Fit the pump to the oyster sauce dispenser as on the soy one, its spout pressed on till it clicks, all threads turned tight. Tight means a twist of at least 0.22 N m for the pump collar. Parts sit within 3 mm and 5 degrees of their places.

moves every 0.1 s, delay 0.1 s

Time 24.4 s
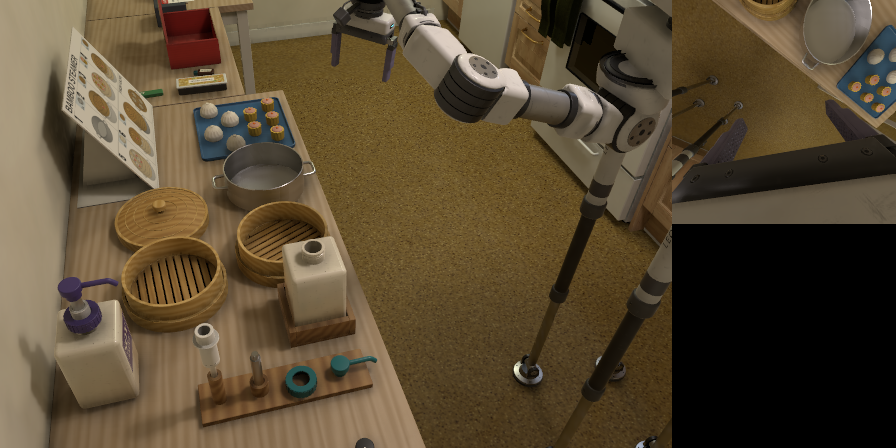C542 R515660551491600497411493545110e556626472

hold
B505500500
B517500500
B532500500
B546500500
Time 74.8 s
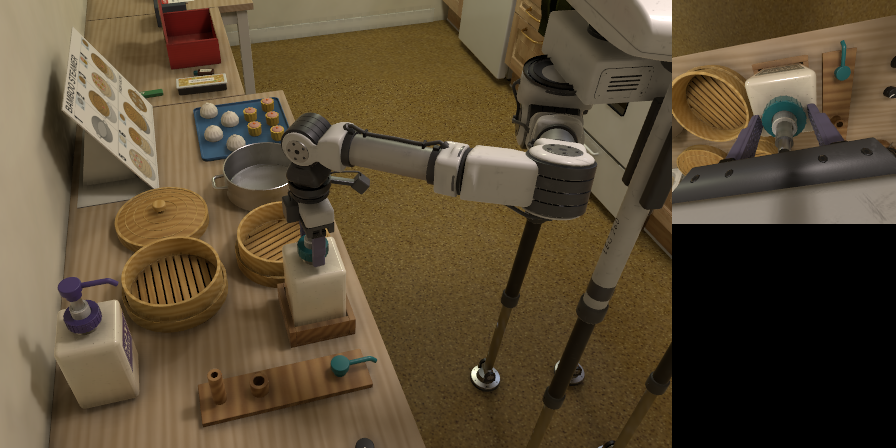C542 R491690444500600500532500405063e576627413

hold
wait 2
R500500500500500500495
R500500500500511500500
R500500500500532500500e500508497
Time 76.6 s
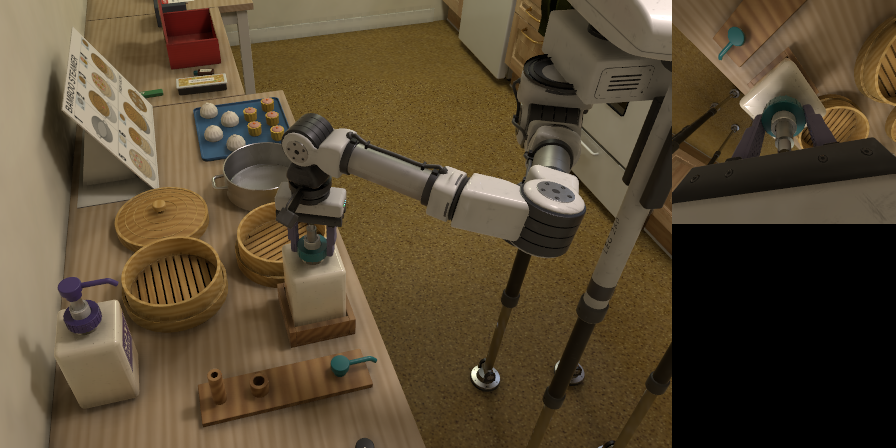C542 R491690445500600500404500529053e574641409

R499501499500552500500e499508499
R499501499500553500500
R499501499500549500500e498505500
R499501500500543500500
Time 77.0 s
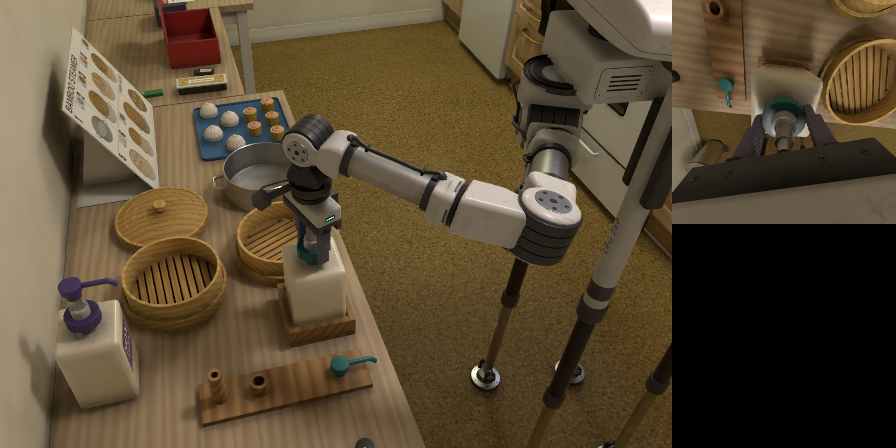C542 R491690445500600500453500588053e573646409

R499501500500536500500
R499500500500532500500e499502500
R500500500500526500500
R500500500500520500500
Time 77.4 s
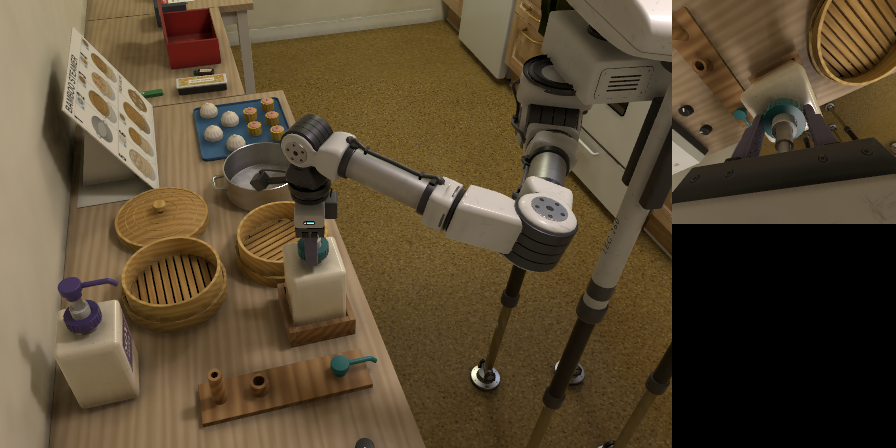C542 R491690445500600500505500600054e573647409

R500500499500514500500
R499500499500510501500
R500500499500507500500
R501500499500504500500
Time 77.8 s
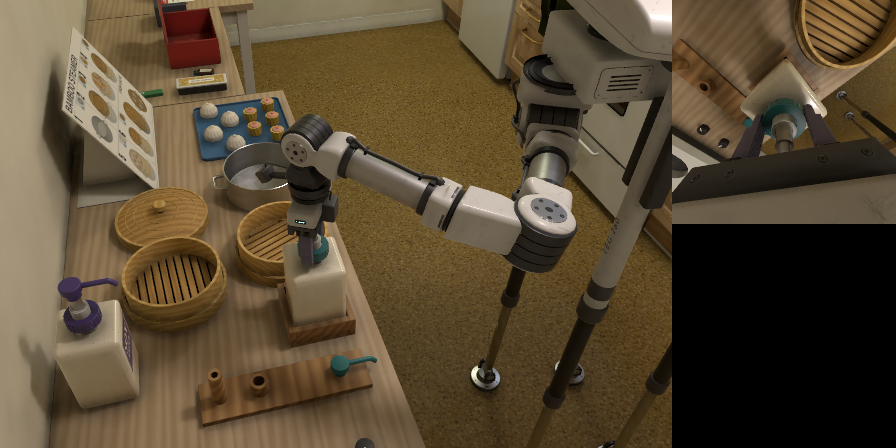C542 R490690445500600500526500597054e573648409

hold
hold
R501500499500501500511
hold
hold
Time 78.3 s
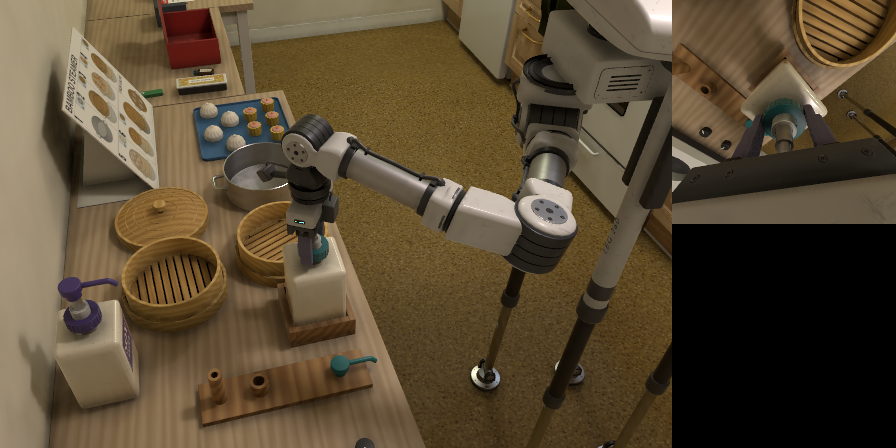C542 R491690445499600501528500596053e573649409

hold
hold
hold
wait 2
R500490500
